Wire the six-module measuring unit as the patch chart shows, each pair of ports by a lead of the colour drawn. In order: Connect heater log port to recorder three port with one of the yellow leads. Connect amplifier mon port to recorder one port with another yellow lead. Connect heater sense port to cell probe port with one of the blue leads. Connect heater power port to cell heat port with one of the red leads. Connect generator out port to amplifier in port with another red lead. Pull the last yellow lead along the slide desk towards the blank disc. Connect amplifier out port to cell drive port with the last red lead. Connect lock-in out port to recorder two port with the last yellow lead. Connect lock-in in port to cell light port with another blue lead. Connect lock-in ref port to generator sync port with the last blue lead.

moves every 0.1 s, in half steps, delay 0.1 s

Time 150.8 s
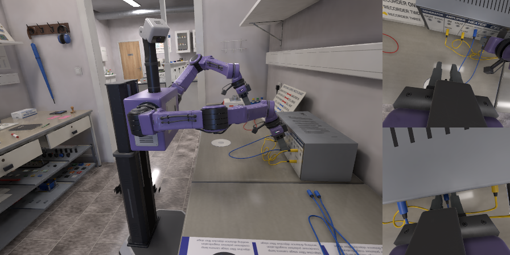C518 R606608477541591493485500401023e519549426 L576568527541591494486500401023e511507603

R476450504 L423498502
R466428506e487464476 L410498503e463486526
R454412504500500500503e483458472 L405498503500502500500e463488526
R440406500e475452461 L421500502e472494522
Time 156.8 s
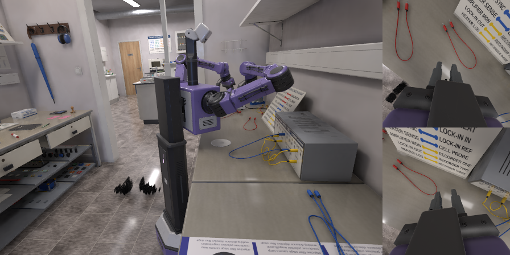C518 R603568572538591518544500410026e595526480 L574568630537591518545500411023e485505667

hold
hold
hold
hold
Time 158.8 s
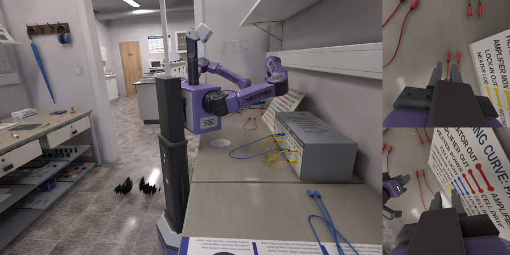C518 R639563611516591538591501459026e605538514 L608600652520591536586501449023e526515656

L514530507
L504514502
R500498500501500498500
L500502500
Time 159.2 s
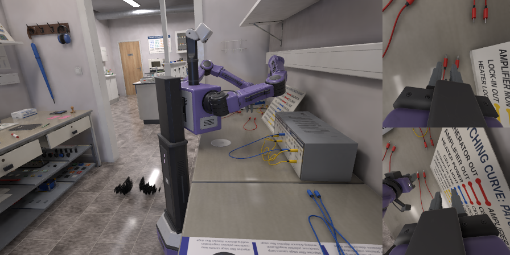C518 R641563613515591539593500463026e605538517 L610605653519591537588501453023e528517655

hold
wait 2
L499506502501498498500
L501516503499496497500
L502530505499494497500
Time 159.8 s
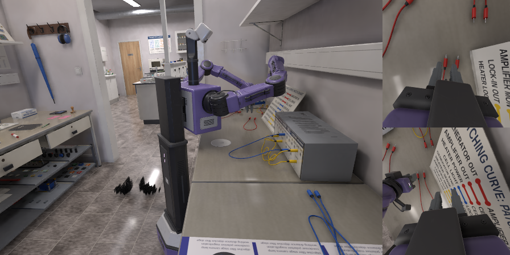C518 R641563613516591539593500463026e605538517 L610606653520591537588500453023e528517655

L505542509500492500500
L505548509
L505548509500494500500
L502542505e514524503
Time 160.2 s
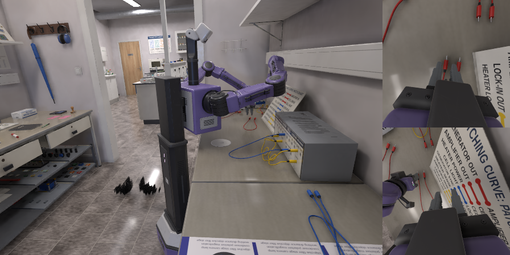C518 R641563613516591539593500463026e605538516 L611612655519591538590500456023e531520654

L501534503
L500524500
L500516500
hold
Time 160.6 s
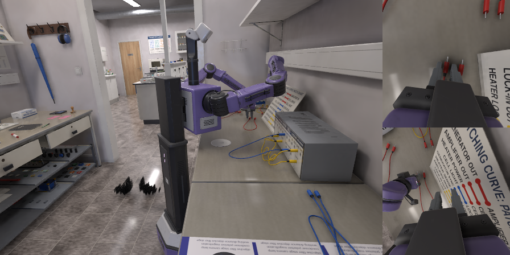C518 R641563613516591539593500463026e605538516 L611618655518591538591500458023e533523654

L500504500500500500477
hold
hold
hold
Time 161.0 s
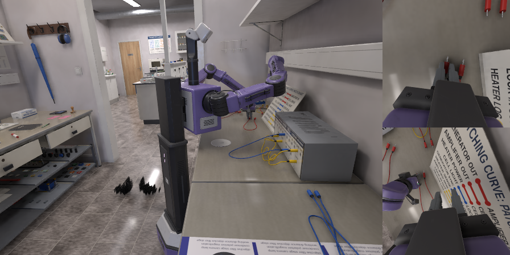C518 R641563613516591539593500463026e605538516 L611619655518591538591500458011e534524654

hold
L500494500
L498484499
L492470498500496500500
R499500502 L483458498500492500500
R493508510 L461448494500482500500e471460499
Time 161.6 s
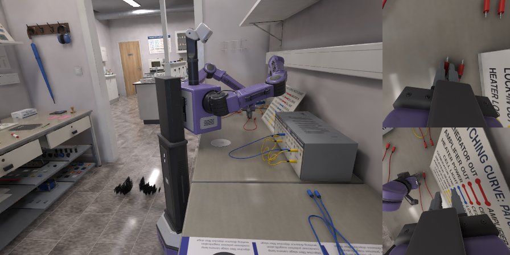C518 R641563613515591539593500463026e605538516 L611617655518591538591499458011e533523654

R488520521 L437442492500472500500e462446497
R475542541 L406442487500458500500e451434491
R466562561500502500500 L381444484499448502500e444424483
R453584582 L363448480499438502500e435422477
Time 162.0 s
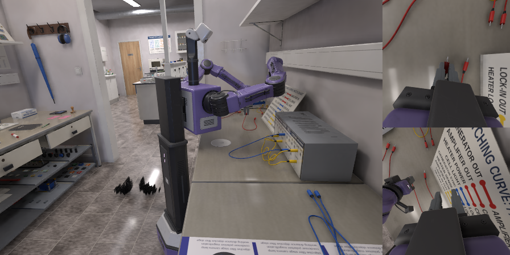C518 R639567618515591539593500463026e605540520 L600607654512591541597499474011e524511653

R447596594 L358450477499436502500e431424473
R441604602500504500500 L366456479501438503500e434434472
R440606604 L380460481501446503500e439446475
R443604599 L409470486501458503500
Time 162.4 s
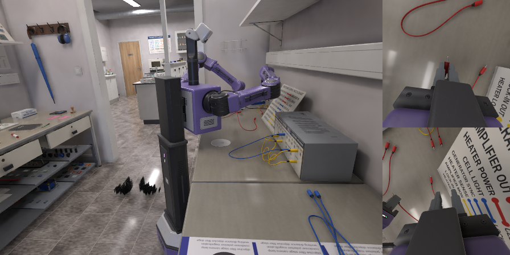C518 R630583633516591538592500461026e602546533 L577599650498591542600499509011e513499649

R449602591501502498500 L436478491499470502500
R459590574 L465490494499482502500
R470576552503502499500e475534546 L484496497
R482554531e485530531
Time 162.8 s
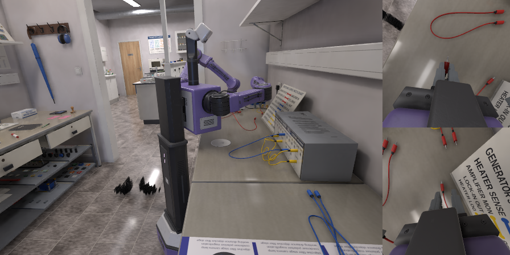C518 R621599648517591538592500460026e596552545 L567595648490591541597499526011e508496647

R491536513
R498518504
hold
hold
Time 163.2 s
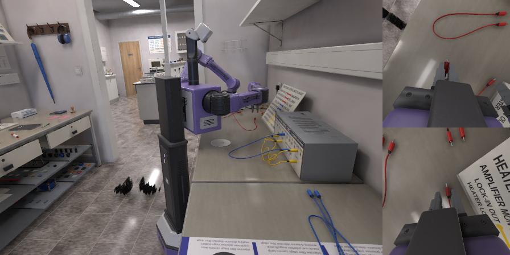C518 R620606650517591539592500460026e595555546 L567595648489591541596500526011e508496647

hold
R500506500
R500516500500502500500
R500530500
R499542502498504499500
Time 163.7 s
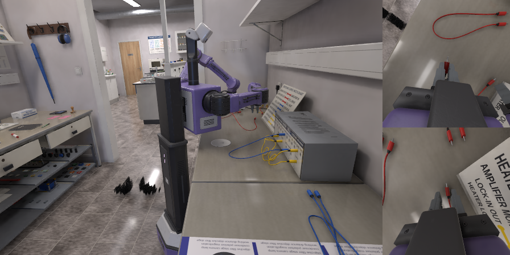C518 R620606650517591539591500460026e595555546 L567596648489591541597500526011e508496647

R499548502498504499500
R499548502500504500500
R500542500e498524499
R501536498
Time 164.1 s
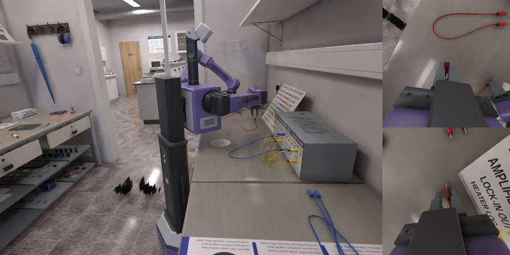C518 R620615651518591538590500457026e594559547 L567596648489591541597500526011e508496647

R501526498
R501516498
R500510500
R500504500501500498474
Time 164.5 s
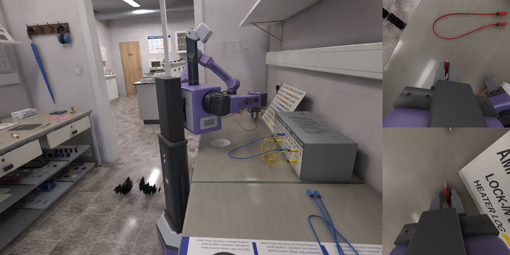C518 R620619650518591538590500457026e594561547 L567596648489591541597500526011e508496647

hold
hold
hold
R500498500 L501498498500502500500
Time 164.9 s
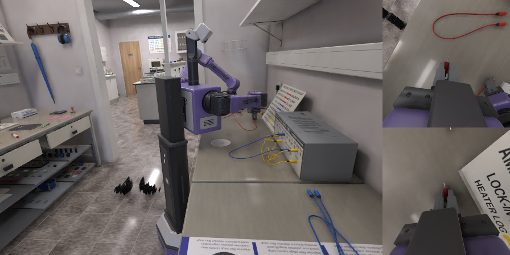C518 R620620650518590539590500457011e594561547 L567596648489591541597500526011e508496647

R500492500 L504492495500508500500
R500480500 L511484492500520500500
R498462495500502500500 L520470486500538500500e482498514
R497440488 L526458479500554500500e473500523
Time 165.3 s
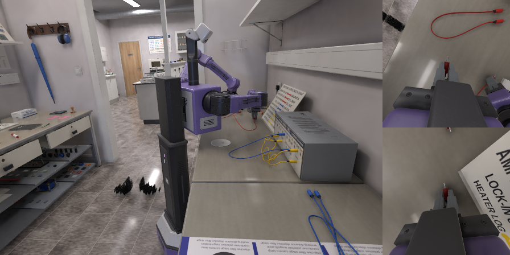C518 R620618650518590539590500457011e595560547 L568594647492591541598500520011e508496647

R494414475500506500500e518458473 L532444471500570500500e462502533
R492394463499510502500e524446460 L531438464500582500500e454506540
R489376446499514502500e526434448 L528432460500590500500e448512548
R485364435499516502500e525424439 L521432457500592500500e446518556
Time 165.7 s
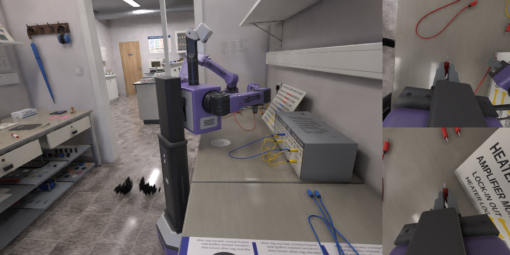C518 R619601645520590538588500453011e599551541 L573584642512591540596500473011e500496653

R482358427498518499500e518418435 L513434455500592500500e444526559
R481356421498518499500e512416435 L506438456500590500500e447534563
R481364415497520501500e507418432 L501446458501584498500e451538559
R480376408499522502500e503422426 L496454462500576500500e459538551
